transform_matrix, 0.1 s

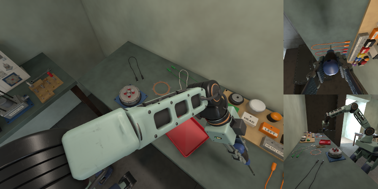R 557 -431 192, 6 -70 -72, 99 15 -6, 31. Base. Camera 316 -253 689, 35 41 -84, 66 -75 -9
matrix: -0.147 0.987 0.059 0.557 0.703 0.146 -0.696 -0.431 -0.696 -0.060 -0.716 0.192; gripper: 0.031
base: 0.000 0.000 0.000

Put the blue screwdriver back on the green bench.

matrix: -0.083 0.994 0.071 0.559 0.641 0.108 -0.760 -0.490 -0.763 -0.018 -0.646 0.176; gripper: 0.001
